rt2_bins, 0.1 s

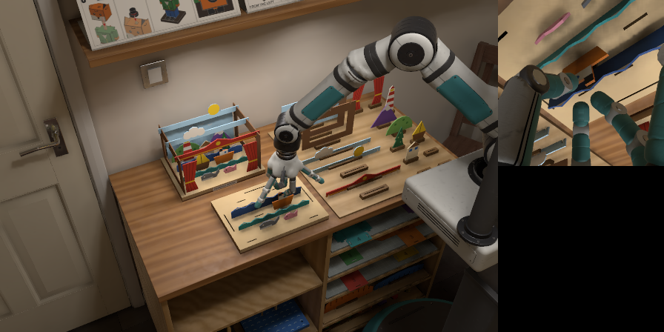R 461 407 101, 9 0 -100, 100 0 9, 20, tips 0 -18 146, 109 -35 133, 11 15 147, -10 14 147, -113 -37 129. Base. Camera -556 977 1213, 69 -31 -66, -44 -90 -3

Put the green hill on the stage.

0 131 115 137 128 128 128 222 128 128 128 128 128 128 128 128 128 128 128 128 128 128 128 128 128 128
